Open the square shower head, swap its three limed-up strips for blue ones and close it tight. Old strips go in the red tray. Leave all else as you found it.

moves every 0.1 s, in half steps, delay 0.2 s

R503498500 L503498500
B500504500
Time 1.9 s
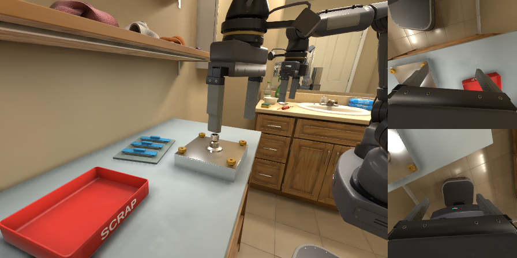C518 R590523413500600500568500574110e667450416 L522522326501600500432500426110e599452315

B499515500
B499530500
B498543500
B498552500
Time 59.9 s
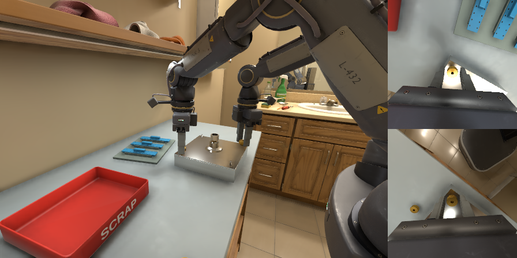C518 R549561397500600500509500400029e606469353 L496561379500600500522500597034e536471319

R502498499500522500500 L503498500500522500500
hold
L503498500501500502494
hold
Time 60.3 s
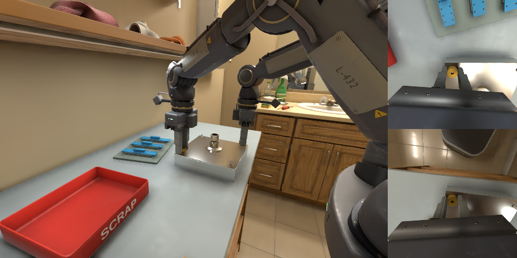C518 R549561397500600499477499403024e604471351 L496561379500600500551500586024e535472318

R503498500500500500500 L503498500500500500500
hold
hold
R503498500500450500500 L503498500500450500500
R503498500500400500500 L504498499500400500500
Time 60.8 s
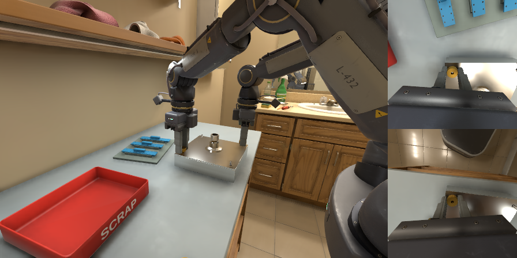C518 R549561397500600499477499403024e604471351 L496561379500600500552500586024e535472318

R503498500500380500500 L503498500502380499500
R503498500500382500500 L503498500502382499500
R502498499498380501500 L503498500500380500500
R502498499498382501500e514484542 L503498500500382500500
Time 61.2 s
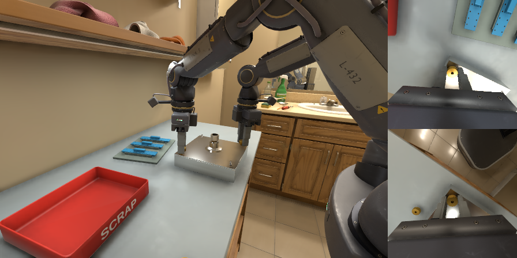C518 R549561397500600500546500411024e608466359 L496561379500600500484500599024e539470321

R502498499498380501500 L503498500502380499500
R502498499498382501500 L503498500502382499500
R503498498498382501500 L503498500500380500500
R503498498498380501500 L501498502500378500500
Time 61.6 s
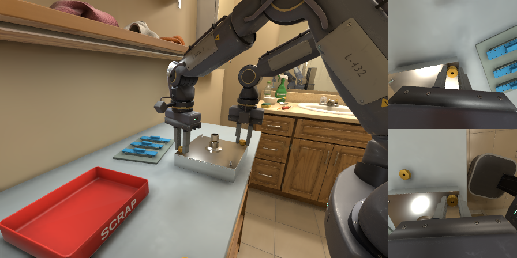C518 R549561397500600500598500479024e611462369 L496561379500600500413500550024e543468325

R503498498500380500500 L501498502500380500500e525496531
R503498500500380500500 L501498502500380500500
R503498500498382501500 L501498502500382500500
R503498500500382500500e508500538 L500498500502382499500
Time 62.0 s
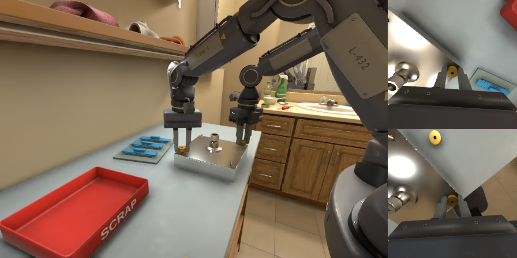C518 R549561397500600500569500572024e614461379 L496561379500600500412500452024e548467331

R503498500500382500500 L500498500502382499500
R503498500500380500500 L502498499500380500500
R503498500500382500500 L502498499500380500500
R503498500500380500500 L502498499500378500500
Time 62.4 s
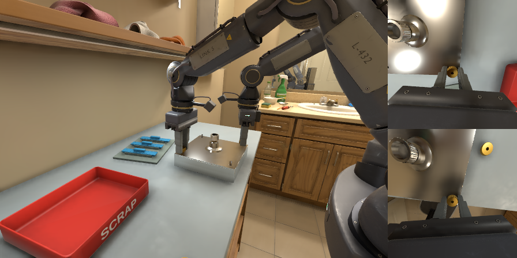C518 R549561397500600500499500600024e616461388 L496561379500600500470500405024e553467337

R503498500500380500500 L500498497500380500500e527510537
R503498500500382500500 L500498497500384500500
R503498500500380500500 L500498497500380500500
R503498500500382500500e502510530 L500498497500382500500
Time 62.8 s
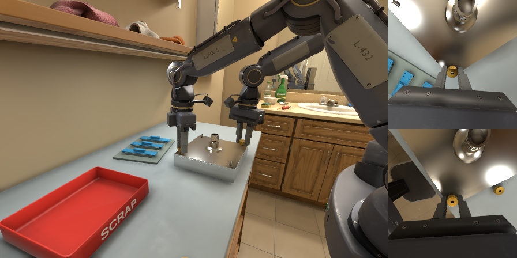C518 R549561397500600500421500561024e617462397 L496561379500600500557500418024e558469344

R504498499500378500500 L500498497500378500500
R504498499500392500510 L500498497500390500510
R503498498500432500500 L500498497498432501500
L500498497498474501500
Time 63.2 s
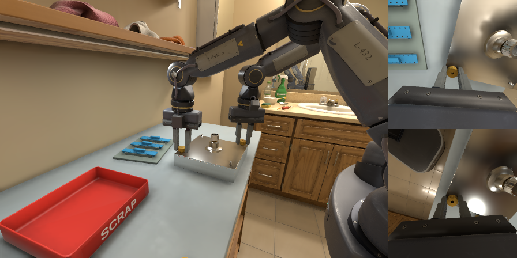C518 R549561397500600500403500477024e618465404 L496561379500600501600500492024e563471350

R503498498500496500500
hold
hold
R502500499500510500500 L503498500500510500500
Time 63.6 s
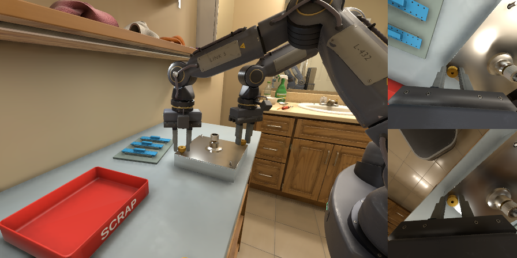C518 R550561397500600500410500457034e619465405 L496561379500600500599500513034e563472351

R502500499500550500500 L503498500500550500500
R502498499500594500500 L503498498500594500500
R502498499500616500500 L503498498500616500500
R502498499500620500500 L502498499498620501500
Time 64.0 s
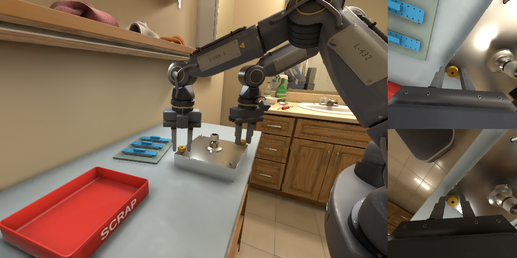C518 R550561397500600500402500482034e618464402 L496561379500600500599500487034e561470348

R502498499500620500500 L500498500498620501500e477494475
R502498499500618500500 L502498499500618500500
R502500499500620500500 L502500499500620500500
R502500499500618500500e488496457 L502498499500618500500
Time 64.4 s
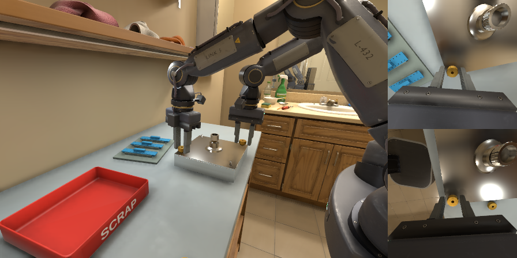C518 R549561397500600500424500565034e617462394 L496561379500600500552500415034e556468341

R503498500500618500500 L503498500500618500500
R502498499500618500500 L502498499500618500500
R503500500500620500500 L503498500498620501500
R502500499500618500500 L503498500500618503500
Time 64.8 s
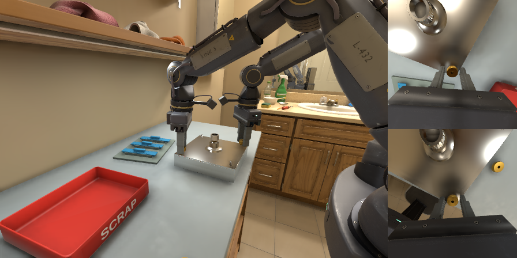C518 R549561397500600500504500600034e615461385 L496561379500600500466500406034e551467335

R502498499500618500500 L503498500500618500500e480502480
R503498500500618500500 L502498499500618500500
R503498500500618500500e486508453 L502498499500618500500
R503498500500618500500 L503498498498618501500
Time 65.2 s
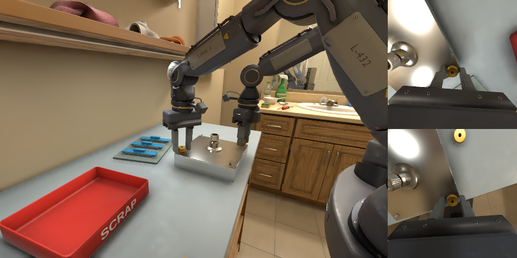C518 R549561397500600500581500559034e613461376 L496561379500600500405500468034e546467329

R502500499500620500500 L502498499498622501500
R502500499500620500500 L503498500500620500500
R502498499500620500500 L503498500501620502500
R503498500500620500500 L503498500501620502500
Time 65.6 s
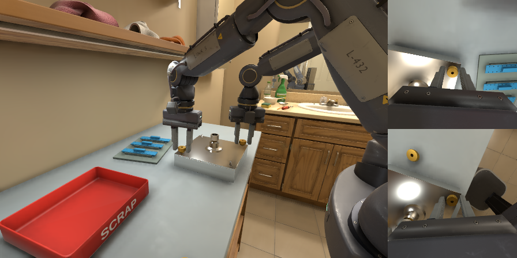C518 R549561397500600500597500475034e610463366 L496561379500600500416500554034e541469324

R503498500500618500500e480522453 L503498500500618500500
R503500500500620500485 L503500500498618501485
R502500499500620500500 L503500500498620501500
R503500500500610500500 L503498500500610500500
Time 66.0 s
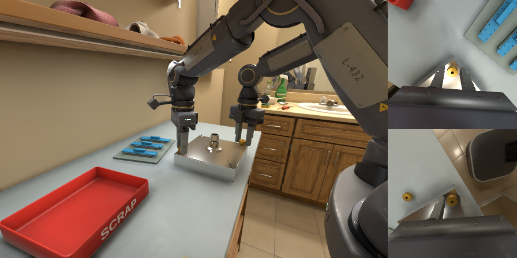C518 R549561397500600500540500408034e607467356 L496561379500600500489500599034e537470320

R503498500500568500500 L503498500500568500500
L502498499501526502500
hold
R503498500500500500494
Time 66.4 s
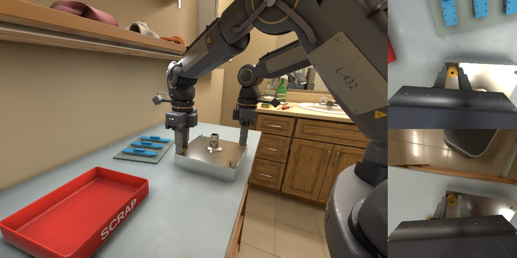C518 R549561397500600500477499403024e605471351 L496561379500600500551500586025e535472317

hold
hold
R504498499500450500500 L502498499500450500500e511494515
R504498499500400500500 L502498499500400500500
R503498500500382500500 L503498500500380500500
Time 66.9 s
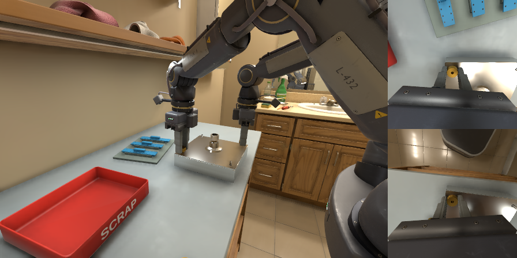C518 R549561397500600500501500400024e605470352 L496561379500600500530500595025e536471318

R503498500500378500500 L502498499500378500500
R503498500500380500500e514482542 L502498499502382499500
R503498500498380501500 L502498499502380499500
R503498500498380501500 L502496499500378500500
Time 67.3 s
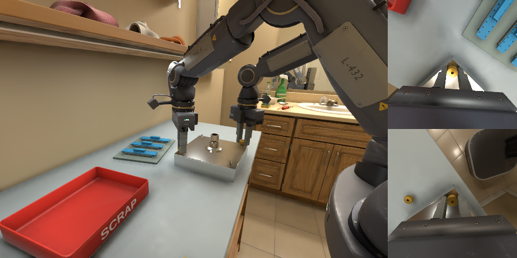C518 R549561397500600500572500430024e609465361 L496561379500600500454500589025e540469322

R503498500500380500500 L502496499500380500500
R503498500500380500500 L502496499500380500500
R503498500500380500500 L502496499500380500500
R503498500500382500500e510496540 L502498499500382500500e525498531
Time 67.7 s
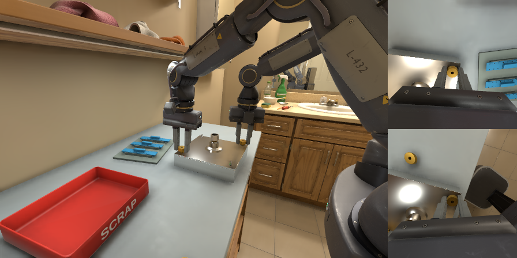C518 R549561397500600500599500514024e612461372 L496561379500600500402500518025e544467327

R503498500498382501500 L502498499500380500500
R503498500498380501500 L502498499500380500500
R503498500500380500500 L502498499502380499500
R503498500500380500500 L502498499502380499500
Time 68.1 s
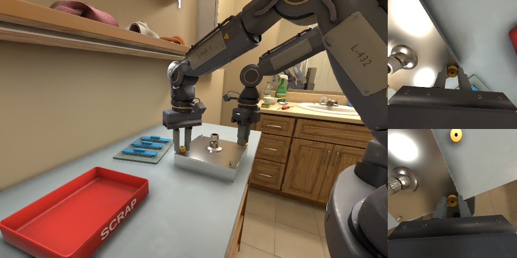C518 R549561397500600500552500586024e614461381 L496561379499600500424500435025e549467332

R503498500500380500500 L502498499502380499500
R503498500500380500500 L502498499500380500500
R503498500500380500500e505506534 L502498499500380500500
R503498500500382500500 L502498499502382499500
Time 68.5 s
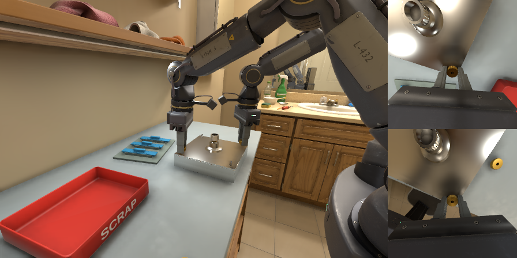C518 R549561397500600500465500594024e616461391 L496561379500600500504500400025e554467338

R504498499500382500500 L502498499502380499500e524512537
R504498499500380500500 L502498499500380500500
R504498499500380500500 L502498499500380500500
R502498499498380501500 L502498499500380500500
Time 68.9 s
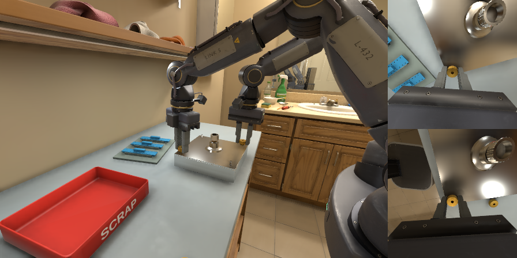C518 R549561397500600500405500532024e618463398 L496561379500600500580500440025e559469345

R502498499500390500500 L502498499500390500500
R502496499500432500500 L502494499500432500500
R503494498500474500500 L502494499500474500500
hold
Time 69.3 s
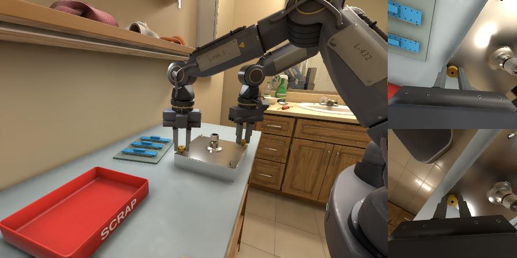C518 R549560397500600500409500459024e619465405 L496560379500600500599500511025e563472351

R502498499
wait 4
R500498497
hold
hold
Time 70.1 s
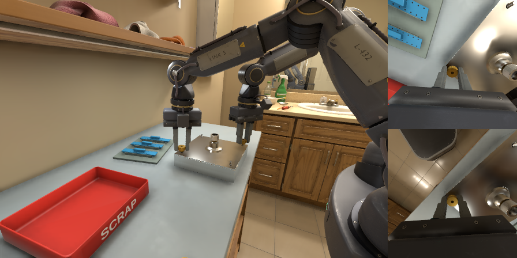C518 R549560397500600500409500458024e619465405 L496560379500600500599500512025e563472351

hold
R504482502500510500500 L500480497500510500500
R505470506500528500500 L497468492500528500500
R508480514500560500500 L491478481501560502500
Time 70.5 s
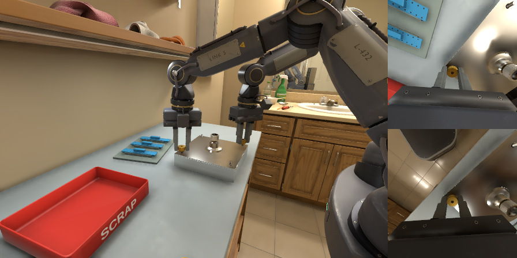C518 R549559397500600500408500461024e619465405 L496559379500600500600500509025e563471350

R509498523500588500500 L486498473500588500500
R510510527500600500500e497492480 L482510471500600500500
R510514527500602500500 L482514471500602500500
R513518528500606500500 L483516470498606501500e469498471
